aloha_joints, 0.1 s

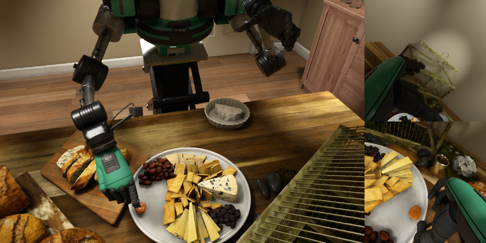R joints 65 26 -26 60 50 -68 2, 715 -243 79, -3 22 -98, 99 16 0, 30, tips 16 16 107, 16 78 108, 6 44 74, -10 40 66, -21 39 59. L joints 49 26 -18 132 10 -73 110, 574 107 406, 68 -72 -13, -73 -68 -7, 96, tips 15 12 123, 21 -106 124, 4 -106 125, -13 -107 122, -28 -104 102. Torso joints 186. Camera 1155 -220 653, -76 17 -63, 22 98 0
[0.859, 0.447, -0.322, 2.301, 0.182, -1.282, 1.926, 1.00, 0.015, 0.012, 0.123, 0.021, -0.106, 0.124, 0.004, -0.106, 0.125, -0.013, -0.107, 0.122, -0.028, -0.104, 0.102, 1.141, 0.459, -0.456, 1.045, 0.872, -1.191, 0.030, 0.31, 0.016, 0.016, 0.107, 0.016, 0.078, 0.108, 0.006, 0.044, 0.074, -0.010, 0.040, 0.066, -0.021, 0.039, 0.059, 0.186]

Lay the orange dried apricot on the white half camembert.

[0.859, 0.447, -0.322, 2.301, 0.182, -1.282, 1.926, 1.00, 0.015, 0.012, 0.123, 0.021, -0.106, 0.124, 0.004, -0.106, 0.125, -0.013, -0.107, 0.122, -0.028, -0.104, 0.102, 1.135, 0.458, -0.458, 1.047, 0.868, -1.185, 0.032, 0.31, 0.015, 0.016, 0.107, 0.016, 0.078, 0.107, 0.006, 0.044, 0.074, -0.011, 0.040, 0.066, -0.021, 0.039, 0.060, 0.186]
